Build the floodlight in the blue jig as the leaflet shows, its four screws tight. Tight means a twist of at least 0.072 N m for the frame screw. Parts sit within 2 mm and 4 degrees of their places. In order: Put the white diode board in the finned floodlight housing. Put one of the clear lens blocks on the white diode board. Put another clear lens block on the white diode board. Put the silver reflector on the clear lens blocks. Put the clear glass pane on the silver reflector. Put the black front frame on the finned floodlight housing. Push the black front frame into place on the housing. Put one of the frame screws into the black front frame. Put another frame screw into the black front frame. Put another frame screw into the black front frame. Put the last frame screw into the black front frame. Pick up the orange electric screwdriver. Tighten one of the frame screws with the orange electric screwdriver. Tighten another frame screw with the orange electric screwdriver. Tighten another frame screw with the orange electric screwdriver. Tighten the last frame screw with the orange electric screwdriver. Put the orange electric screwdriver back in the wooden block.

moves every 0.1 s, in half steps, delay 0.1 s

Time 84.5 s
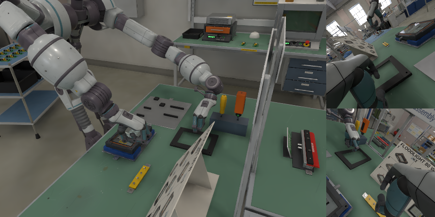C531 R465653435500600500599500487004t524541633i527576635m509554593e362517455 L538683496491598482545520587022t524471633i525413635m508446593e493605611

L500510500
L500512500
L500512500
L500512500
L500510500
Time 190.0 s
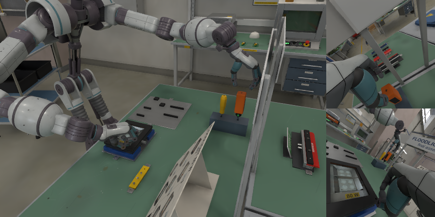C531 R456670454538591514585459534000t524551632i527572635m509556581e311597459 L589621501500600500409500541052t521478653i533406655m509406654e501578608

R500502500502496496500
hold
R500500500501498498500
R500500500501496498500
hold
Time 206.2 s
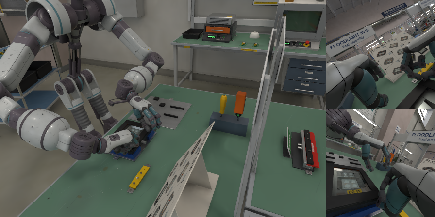C531 R457676454531588536583456534000t525551632i527572636m509556581e321608462 L479662476540583460442556558052t521478653i533406655m509406654e477636624

R497498501502500496500
R496498500502502495500
R496498500503502493500
R496498498503502493500
hold
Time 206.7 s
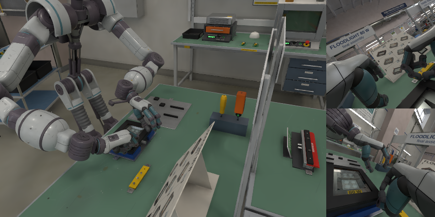C531 R456675454535586537582453532000t525551632i527572636m509556581e319609463 L479662476540583460442556558052t521478653i533406655m509406654e477636624

hold
hold
hold
R499502502
hold
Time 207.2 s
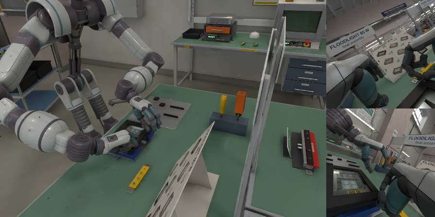C531 R456675454536585537582451531000t525551632i527572636m509556581e319610463 L479662476540583460442556558052t521478653i533406655m509406654e477636624

hold
R500500500
hold
hold
hold
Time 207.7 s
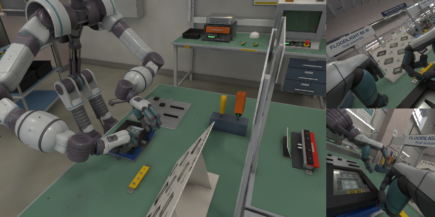C531 R456675454536585538582451531000t525551632i527572636m509556581e319610463 L479662476540583460442556558052t521478653i533406655m509406654e477636624

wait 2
R500498500498498504500
R502498501496498509500
R504498502492496512500
R504498502492496512500
R503498499
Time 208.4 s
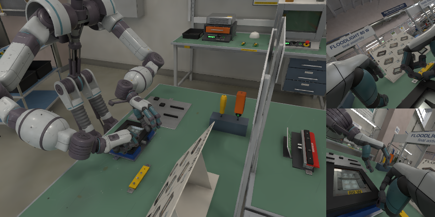C531 R456675454531588536583457534000t525551632i527572636m509556581e320608462 L479662476540583460442556558052t521478653i533406655m509406654e477636624

hold
hold
hold
hold
hold
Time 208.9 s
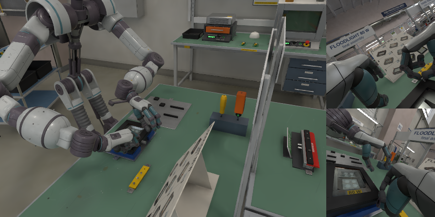C531 R456675454528590534584460536000t525551632i527571636m509556581e321606461 L479662476540583460442556558052t521478653i533406655m509406654e477636624

hold
hold
R500502500
hold
R500502500
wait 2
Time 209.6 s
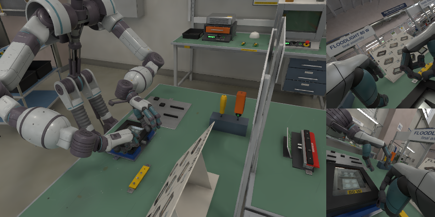C531 R456675454528590534584460536000t525551632i527571636m509556581e321607461 L479662476540583460442556558052t521478653i533406655m509406654e477636624

R500502500
hold
hold
R500500500
hold
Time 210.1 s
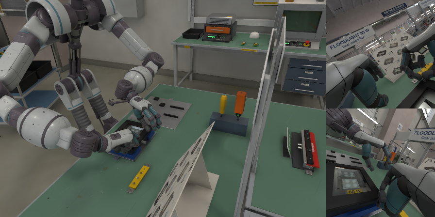C531 R456675454528590534584460536000t525551632i527572636m509556581e321607461 L479662476540583460442556558052t521478653i533406655m509406654e477636624

hold
hold
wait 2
R498498499501502498500
R498498499502502495500
R498498499507502490500
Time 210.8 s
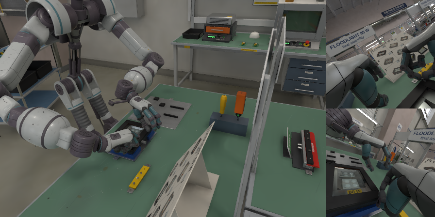C531 R456675454529589534584459535000t525551632i527572636m509556581e321607461 L479662476540583460442556558052t521478653i533406655m509406654e477636624

R498500499508502488500
R498502499505502489500
R498502499504502491500
hold
hold
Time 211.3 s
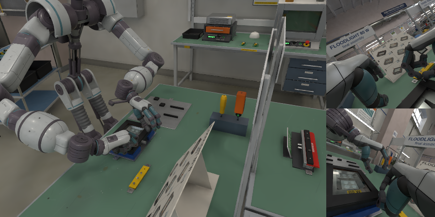C531 R456675454538584538581450531000t525551632i527572636m509556581e319611464 L479662476540583460442556558052t521478653i533406655m509406654e477636624

hold
R500500500
hold
hold
R500502500
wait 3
R500502500
hold
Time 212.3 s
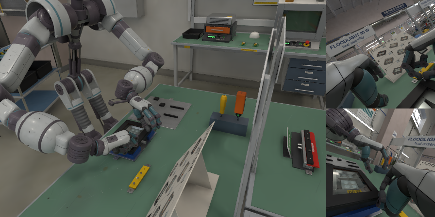C531 R456675454538584538581450531000t525551632i527572636m509556581e319611464 L479662476540583460442556558052t521478653i533406655m509406654e477636624

hold
R500502500
hold
hold
R500500500
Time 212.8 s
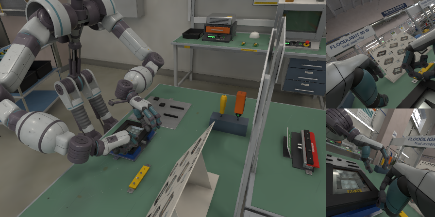C531 R456675454538584538581450531000t525551632i527572636m509556581e319611464 L479662476540583460442556558052t521478653i533406655m509406654e477636624

hold
hold
hold
hold
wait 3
R500498500
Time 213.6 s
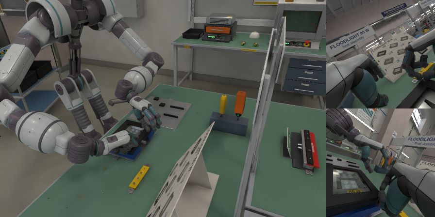C531 R456675454538584538581450531000t525551632i527572636m509556581e319611464 L479662476540583460442556558052t521478653i533406655m509406654e477636624

hold
R500498500
R500498500
hold
hold
hold
